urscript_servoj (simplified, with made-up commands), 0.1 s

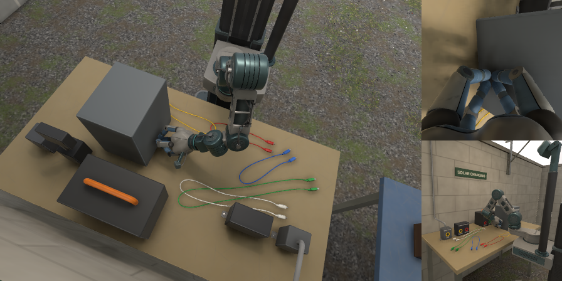R joints -9 -6 33 127 60 27 128, 511 -168 57, -5 -82 -58, -73 -36 58, 10, tips 0 -15 158, 13 0 157, 0 14 156, -16 0 157. Torso joints 538. Base. Camera 858 54 922, -43 -4 -90, -27 96 9
servoj([-0.1649, -0.1053, 0.5797, 2.2080, 1.0449, 0.4673, 2.2343])
rq_move(239)
set_thumb([0.000, -0.015, 0.158])
set_index([0.013, 0.000, 0.157])
set_middle([0.000, 0.014, 0.156])
set_ring([-0.016, 0.000, 0.157])
set_torso([0.538])
set_base([0.000, 0.000, 0.0000])

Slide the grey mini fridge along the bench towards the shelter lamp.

servoj([-0.1491, -0.0991, 0.5778, 2.2135, 1.0420, 0.4536, 2.2299])
rq_move(218)
set_index([0.037, 0.000, 0.165])
set_middle([0.000, 0.027, 0.162])
